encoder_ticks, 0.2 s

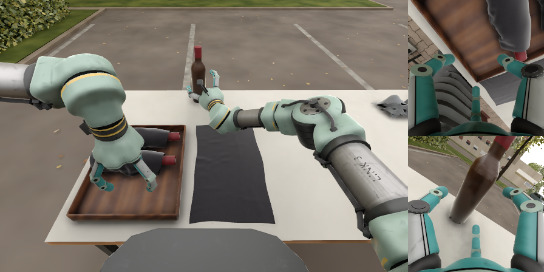R joints 85 8 -120 63 -3 -53 -127, 803 -1 919, 97 24 -7, 24 -97 0, 110, tips 0 -65 148, 54 31 148, -55 31 148. L joints 110 43 -100 133 -108 100 57, 358 169 944, 0 1 -100, 100 0 0, 88, tips 0 52 147, 45 -26 146, -45 -26 147. Torso joints 295. Base. Head 0 45. Camera 108 1 1332, 70 0 -71, 0 -100 0
3013,2133,680,2761,2018,1443,607,110,0,-65,148,54,31,148,-55,31,148,3298,2533,905,3558,817,3184,2697,88,0,52,147,45,-26,146,-45,-26,147,295,0,0,2048,2049,2559

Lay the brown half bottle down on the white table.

2993,2079,669,2616,1969,1537,628,102,0,-65,148,52,30,148,-53,31,148,3298,2533,905,3558,818,3184,2697,88,0,52,147,45,-26,146,-45,-27,146,295,0,0,2048,2050,2559
